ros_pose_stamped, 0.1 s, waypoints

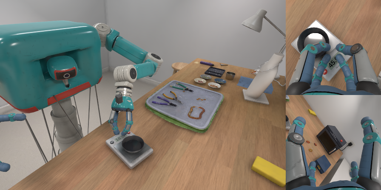R 410 -339 246, 85 52 -7, 52 -86 2, 126, tips 0 -73 123, 72 0 123, 0 72 123, -72 0 123. L 445 -36 66, 33 -55 -77, -33 -83 45, 20, tips 0 17 123, 17 0 123, 0 -17 123, -16 0 123. Camera 754 -365 480, -48 72 -50, 82 57 4
right_pose: {position: {x: 0.4101, y: -0.3386, z: 0.2459}, orientation: {x: -0.703, y: -0.203, z: -0.659, w: 0.176}}
right_gripper: {position: 0.1261}
right_thumb: {thumb_x: 0.0000, thumb_y: -0.0725, thumb_z: 0.1232}
right_index: {index_x: 0.0724, index_y: 0.0000, index_z: 0.1233}
right_middle: {middle_x: 0.0000, middle_y: 0.0724, middle_z: 0.1233}
right_ring: {ring_x: -0.0724, ring_y: 0.0000, ring_z: 0.1233}
left_pose: {position: {x: 0.4454, y: -0.0359, z: 0.0656}, orientation: {x: 0.933, y: -0.114, z: 0.212, w: 0.268}}
left_gripper: {position: 0.0202}
left_thumb: {thumb_x: 0.0000, thumb_y: 0.0165, thumb_z: 0.1228}
left_index: {index_x: 0.0171, index_y: 0.0000, index_z: 0.1232}
left_middle: {middle_x: 0.0000, middle_y: -0.0171, middle_z: 0.1231}
left_ring: {ring_x: -0.0164, ring_y: 0.0000, ring_z: 0.1226}

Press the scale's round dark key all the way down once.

right_pose: {position: {x: 0.4101, y: -0.3383, z: 0.2462}, orientation: {x: -0.703, y: -0.203, z: -0.659, w: 0.176}}
left_pose: {position: {x: 0.4276, y: -0.0624, z: 0.0545}, orientation: {x: 0.925, y: -0.114, z: 0.223, w: 0.285}}
left_gripper: {position: 0.0208}
left_thumb: {thumb_x: 0.0000, thumb_y: 0.0163, thumb_z: 0.1227}
left_index: {index_x: 0.0169, index_y: 0.0000, index_z: 0.1232}
left_middle: {middle_x: 0.0000, middle_y: -0.0169, middle_z: 0.1231}
left_ring: {ring_x: -0.0166, ring_y: 0.0000, ring_z: 0.1226}
